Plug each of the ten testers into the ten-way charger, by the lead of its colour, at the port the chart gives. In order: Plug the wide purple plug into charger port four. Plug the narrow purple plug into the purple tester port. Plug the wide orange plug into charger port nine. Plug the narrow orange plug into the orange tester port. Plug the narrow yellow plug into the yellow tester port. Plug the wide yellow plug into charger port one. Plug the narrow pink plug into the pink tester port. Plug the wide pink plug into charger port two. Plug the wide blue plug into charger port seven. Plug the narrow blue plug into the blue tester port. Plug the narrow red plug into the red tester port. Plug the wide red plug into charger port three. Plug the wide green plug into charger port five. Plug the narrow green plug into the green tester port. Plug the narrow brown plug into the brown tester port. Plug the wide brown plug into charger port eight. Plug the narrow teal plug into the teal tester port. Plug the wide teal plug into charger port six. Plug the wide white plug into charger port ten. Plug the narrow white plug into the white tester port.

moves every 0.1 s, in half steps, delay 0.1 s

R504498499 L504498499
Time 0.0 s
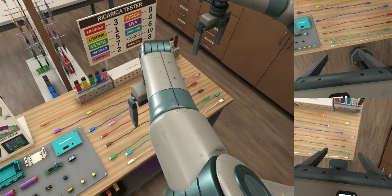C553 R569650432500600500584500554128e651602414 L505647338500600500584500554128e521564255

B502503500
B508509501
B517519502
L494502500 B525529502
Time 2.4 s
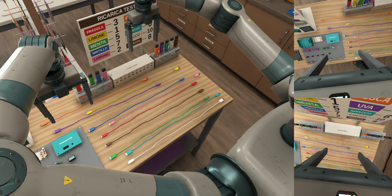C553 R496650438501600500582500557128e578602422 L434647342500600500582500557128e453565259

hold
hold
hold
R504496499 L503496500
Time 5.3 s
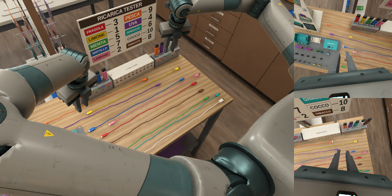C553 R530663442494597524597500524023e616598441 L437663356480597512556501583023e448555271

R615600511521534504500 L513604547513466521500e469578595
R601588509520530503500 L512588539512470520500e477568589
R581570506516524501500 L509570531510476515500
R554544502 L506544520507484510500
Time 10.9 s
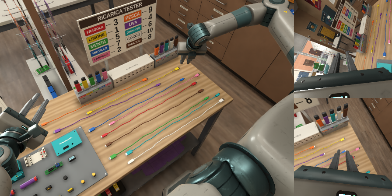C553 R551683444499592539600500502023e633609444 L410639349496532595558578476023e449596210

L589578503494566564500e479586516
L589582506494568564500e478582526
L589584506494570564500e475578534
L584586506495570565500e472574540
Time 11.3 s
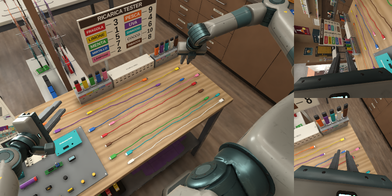C553 R551682444499592539600500502023e633609444 L423651349517537591517590460023e447609211

L579586505495572565500e472566548
L574584505495572565500e471560556
L567582503495574565500e470550563
L559580502494574564500e470540565
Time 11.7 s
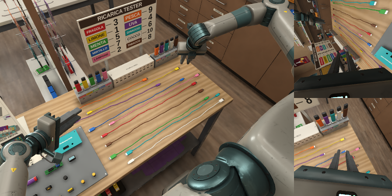C553 R551682444499592539600500502023e633609444 L435664350535548580470587461023e443618217

L548576499494574564500e470534571
L538572498494574561500e471530573
L527566495492574560500e470518580
L514560494491574558500e471514581
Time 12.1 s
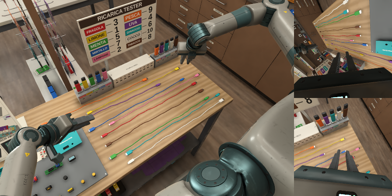C553 R551683444499592539600500502023e633609444 L443677350545564563431569479023e439624227

L501552493488572558500e473504580
L491546492487570557500e474496581
L481538490485568555500e477492578
L473528490485566553500e478486579
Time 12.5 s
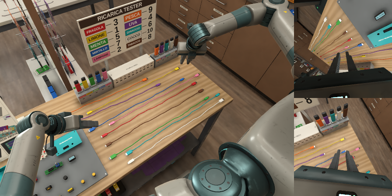C553 R551683444499592539600500502023e632609444 L444686349543580542410544508023e435625238

L463518489484564551500e481480574
L455508489482560550500e483476575
L448498491481558548500e485472569
L443490489479554547500e488470564
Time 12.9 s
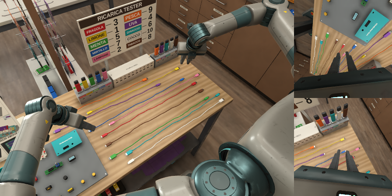C553 R551683444499592539600500502023e632609444 L439690348530593522410520538023e432622249

L440482489479550544500e489466562
L439474491478546543500e491464564
L438468492478542540500e492462560
L439462494478540537500e495466557
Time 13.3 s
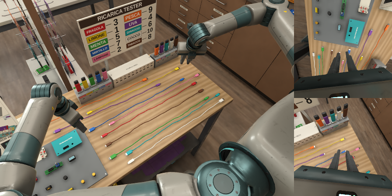C553 R551683444499592539600500502023e632609444 L430689346511599506421505560023e431617257

L442458494478536534500
Re499502501 L446454492478532531500e499464547
L449452492479528530500e499464544
L452452492481524529500e500464537
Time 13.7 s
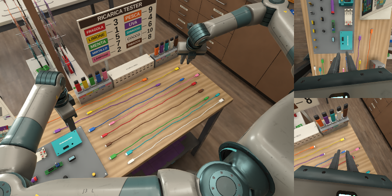C553 R551683444499592539600500502023e632609444 L420683346492600495434499575023e430612264

L456454493481522526500e500470537
L460456495483518523500e502470533
L466458495483516520500
L472462495486512517500
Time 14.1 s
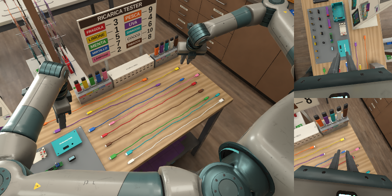C553 R551682444499592539600500502023e633610444 L412676345478597487444499583023e430607268

L477466497489510514500
L483472497492508511500
L487478499494506509500
hold
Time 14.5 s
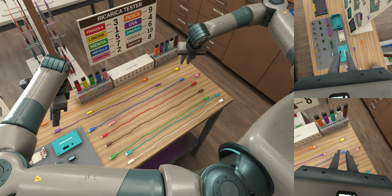C553 R551683444499592539600500502023e633610444 L408671344469593482449500586023e431604271

L497492497497502503500
hold
L501496499
hold
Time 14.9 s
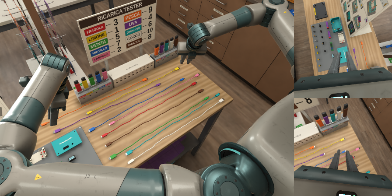C553 R551683444499592539600500502023e633610444 L407670344467592481451500587023e431603272

hold
hold
hold
L506496500
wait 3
L503498500
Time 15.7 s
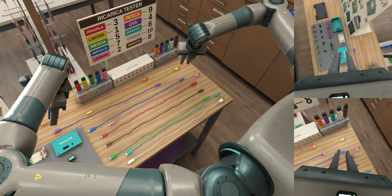C553 R551683444499592539600500502023e633610444 L407670344466592481451500587023e431603272

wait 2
R490504496500512500496 L496508504
R474510492500522500500 L490520510
R456516488500536500500 L482536519
R442522485500546500500 L476550524
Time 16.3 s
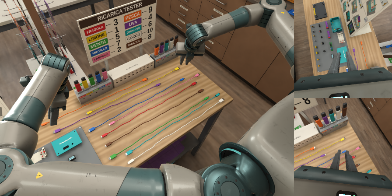C553 R549683444501592539600500495019e630610444 L406671345466592481451500587023e431603272

R433524482500552500500 L469558529
R430526483500554500500 L469564532
R432526481500554500500 L468566533
R432526481501554501500 L468566533
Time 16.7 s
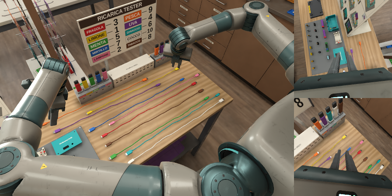C553 R539687441512592537595500469019e614614442 L401681350467592480451501587023e431607278

R433528480501554501500e393518463 L468568533
R432528481501554501500e389502459 L468570533
R435534481500554500500e396504455 L471572530501502504500e506532551
R440544481500554500500 L473572527
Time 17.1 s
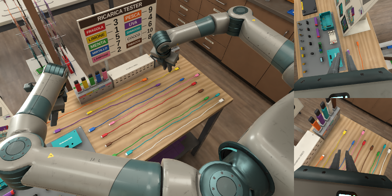C553 R528692439523592532582500442019e597616436 L396692355467592480451501587023e431611284

R446554484501554501500 L478566523
R457566486501552501500 L482560519501500501500
R469566489501546501500 L489550514
R479554490501536501500 L493538510
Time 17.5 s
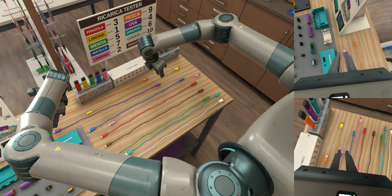C553 R519701437531592524562499421019e583621430 L392703359466592481451500587023e433617290

R487536493501522501500
L501510501
R500506497500504503500
hold
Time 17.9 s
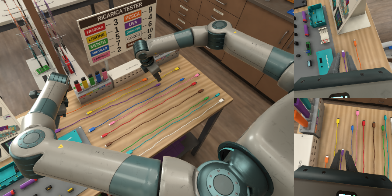C553 R517707436534592520551500414019e578626426 L391707360466592481451500587023e433619293

hold
hold
R501526499500502500500 L501524501500498500500
R501552499500504500500 L501550501500496500500
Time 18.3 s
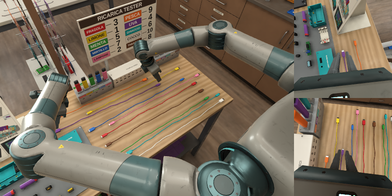C553 R517707436533592520551500414019e578626426 L391707360466592481451500587023e433620293

R500572497 L501570501500494500500
R501572499500504500500 L501570501
R501554499 L503552500
R504532499 L503530500
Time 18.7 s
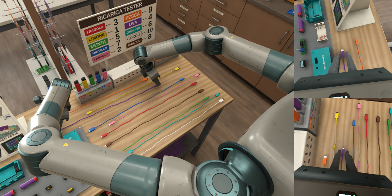C553 R516717435534592519549499413019e576632424 L391717360466592480449500586023e434624295

R504514499 L504512499
hold
hold
R501500499500500500481 L503500500500500500477
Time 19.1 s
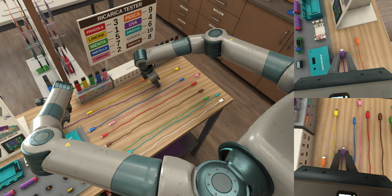C553 R517720435534592519549500413019e576634423 L391720360466592480449500586023e435626296

hold
hold
hold
hold
hold
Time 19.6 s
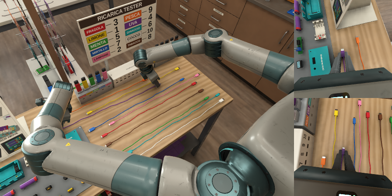C553 R517720435534592519549500413011e576634423 L391720360466592480449500586015e435627297

R497480497501498501500 L510478504
R493460496501494501500 L517454508500504500500
R496442501500482500500 L530420515500514500500
R502434507500472500500 L543394519500526500500
R509432514500462500500 L554376525500536500500
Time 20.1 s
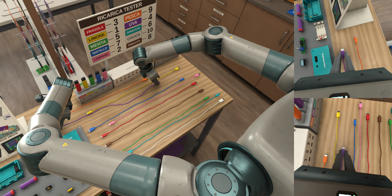C553 R515715435533592521553500415011e576632423 L393713362466592481452500588015e434624295

R510432518500456500500 L564372529500542500500
R512432520500454500500 L581388534499546499500
R510432521499452499500 L601410540499548499500
R510432521499452499500 L622442541497548500500
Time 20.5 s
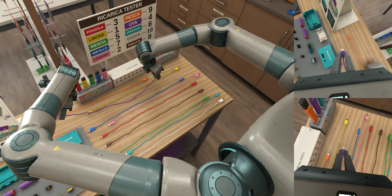C553 R516705438527592528571500429011e580624427 L403695366462592490473499596015e432614290

R510432521500452500500 L636468544500546500500
R514436522500452500500 L645486543500546500500e507484532
R517444525500452500500 L649494545500546500500
R526460531500452500500 L649496545499546499500
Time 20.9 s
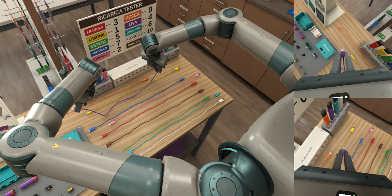C553 R518695441519592534587500450011e586616432 L423690373460592499497500600015e433611291

R532474536500452500500 L650500543499544499500
R539488543500454500500 L649500545499544499500
R544496546500452500500 L651500546499544499500
R546502547500452500500 L649500550500546500500
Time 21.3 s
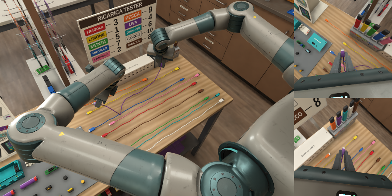C553 R522691447510592538596500474011e596611436 L446690380461592508521500598015e435609299

R549506547500452500500 L644500556500546500500
R547506549500452500500 L627502579500548500500e538502593
R547508549500452500500 L607504602501548499500e542500594
R543510548500452500500 L582506625500548497500
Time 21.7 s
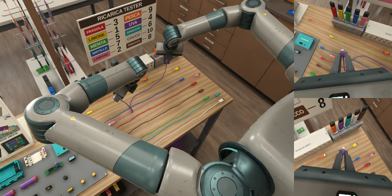C553 R529692455500592539600500499011e609611440 L467690390464592517545501589015e439610311

R537518548500452500500 L561510638501548499500
R526530545500452500500 L549514645500546500500
R516544544500452500500 L541522644503546500500
R505560541500452500500 L533544635503542500500
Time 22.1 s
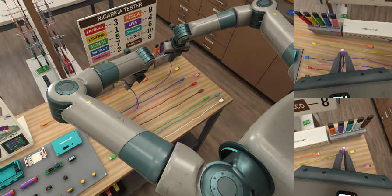C553 R534695462490592538597500525011e622612443 L477692411470592525566501576015e447610325

R496570541501452501500 L523566620503538500500
R491570535501456501500 L514588597503530500500
R488562533501462501500 L505592578503522500500
R486546528501472501500 L496576555503514500500
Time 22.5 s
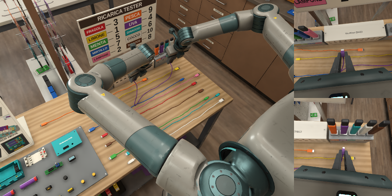C553 R534706469481592534588500548011e628617443 L481702429476592530579501561015e455616337

R486528526501482501500 L489550540503508500500
R489512517 L489524523
L492508511501502501500
R497498500500498500500 L496500501
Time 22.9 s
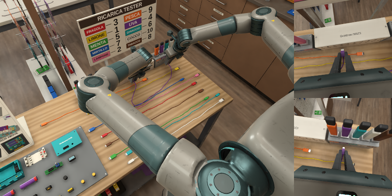C553 R532711473478592532582500557011e628621443 L480711436478592532582500557015e459623341

L499498499
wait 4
R500498497 L499498496
R499498496
L497498494
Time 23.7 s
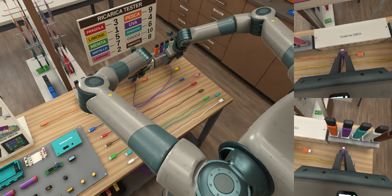C553 R532711473477592532582500557011e628621443 L480711436477592532582500557015e459624341

hold
hold
L500498497
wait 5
R496498501 L500498503
R493498504 L497498509
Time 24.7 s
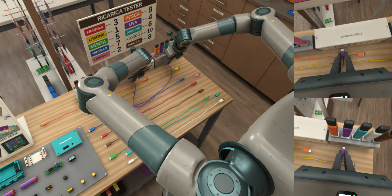C553 R532711473477592532582500557011e627621443 L479711436477592532582500557015e459624341

R489498509 L493498513
R489496511 L490498516
R489496514 L489498517
R487496516 L489498517
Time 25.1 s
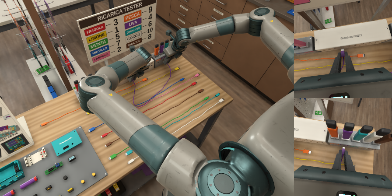C553 R530711474477592532582500557011e626621443 L478711438477592532582500557015e460624342

R487496516 L486498517
R485498519 L485498521
L485498521
R487498516
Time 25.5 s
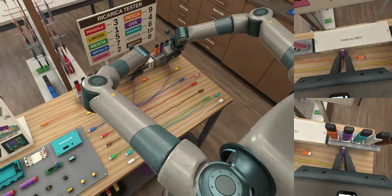C553 R529711476478593531582500557011e624622443 L478711439478593531582501557015e461624343

hold
hold
hold
R494498506 L494498506
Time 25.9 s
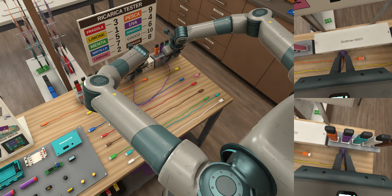C553 R529711476479593531582500557011e623622443 L477711440478593530582501558015e462625344

R499498501503500503510 L497498503504502501510
R499498501503500503505 L497498503504502501506
hold
L496498501
hold
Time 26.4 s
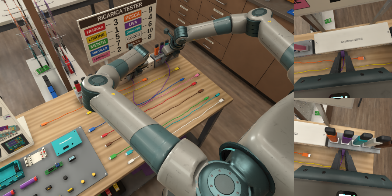C553 R528711477478592531582500557016e623622443 L477711441478592531582500557021e461624344

hold
R503492494
R501488496 L501490496
R500482497 L500482497
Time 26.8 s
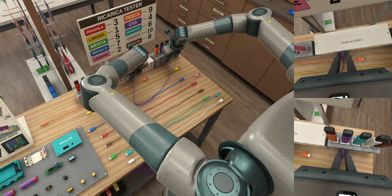C553 R529711477477592532582500557016e624622443 L476711441478592532582500557021e461624343

R501466493500504500500 L500462492500496500500
R504450487500510500507 L497444480500492500500
R503446483500524500500 L483430463500480500500
R501450479500536500500 L467430445500468500500
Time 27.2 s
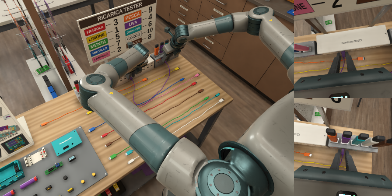C553 R529707477478592532583500556023e625619443 L476707440477592532581500558021e460622342

R498460476500546500500 L444442431500458500500
R497464477501550499500e450478494 L428458422500454500500
R497468477501552499500 L414476416500452500500
R495472476501552499500 L407486412500452500500
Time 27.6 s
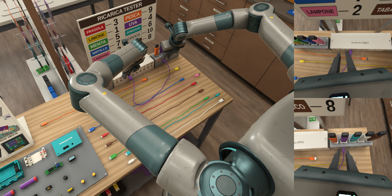C553 R529700474485592536593501537023e621616443 L469697431471592527569500572021e455616337

R493476473500552500500 L400494408500452500500
R488480469500552500500 L400496408500452500500e461492443
R485488466500552500500 L398498409499452499500
R480492463500552500500 L398498409499452499500
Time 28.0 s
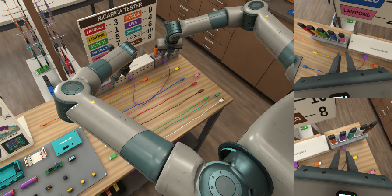C553 R528697470496592539599500510023e613613441 L454696418466592520549500587021e448614327

R478498462500552500500 L398500409500452500500
R478498462500552500500 L400500408500452500500
R477498461500552500500 L401498407499450501500
R477496461500552500500 L403498408499450501500
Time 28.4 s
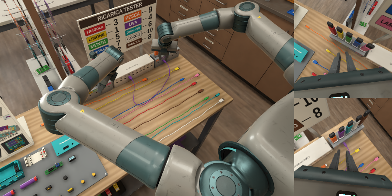C553 R524696465507592538598500482023e603614439 L439696405462592510525499597021e442614318

R477496461500552500500 L403496408500450500500
R477498461500552500500 L404498409500452500500
R478500459500552500500 L401498409500452500500
R478500459500552500500 L403498408500452500500
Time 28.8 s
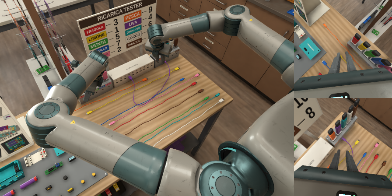C553 R520696459517592535590500456023e592615434 L423696391461592500499499600021e438614308

R478498459500552500500 L404498409500452500500
R477498461500552500500 L406496411500452500500
R477496461501552501500 L407496412499452501500
R480498461501550501500 L410496415499454501500
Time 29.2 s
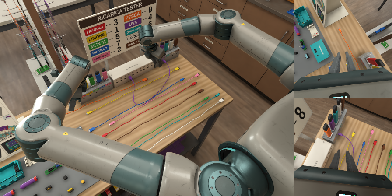C553 R516696453526592528574500433023e583617429 L408696377463592490473499596021e435615300

R483498466500544500500 L424498426499460501500
R487500473500534500500 L441498440499468501500
R493498482500522500500 L464498462
L483496480
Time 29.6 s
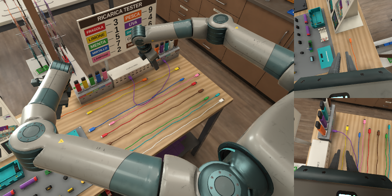C553 R513696448533592521555500416023e575619425 L394697365466592482452500588021e434615295

hold
hold
hold
hold
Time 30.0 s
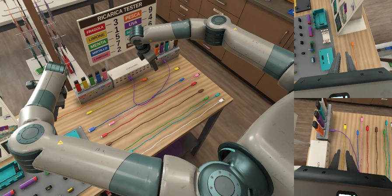C553 R512696447534592520551500414023e574619424 L392696363467592480449500586021e433616295

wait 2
R506498500 L506496500
R507498501
hold
L504496501
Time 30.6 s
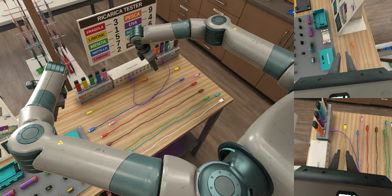C553 R512696447534592520551500414023e574619424 L392696363466592480449500586021e433616295

hold
hold
hold
B500501500
B500509500
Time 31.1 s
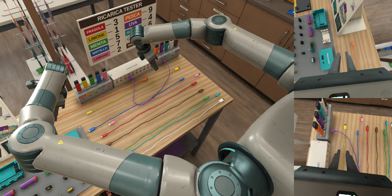C553 R512696447533592520551500414023e574619424 L392696363466592480449500586021e434616295

B501522500
B502533499
B502534500
B501524500
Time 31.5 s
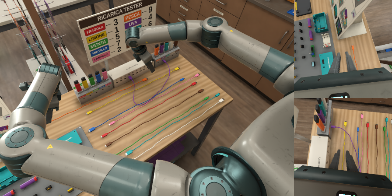C553 R505696442533592520551500414023e568619420 L385696359466592480449500586021e427616291

hold
hold
hold
hold
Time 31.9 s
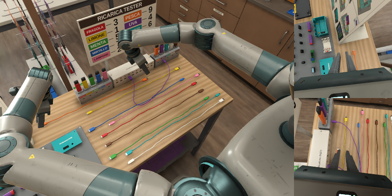C553 R501696440534592520551500414023e563619417 L381696356466592480449500586021e422615288

hold
hold
hold
hold
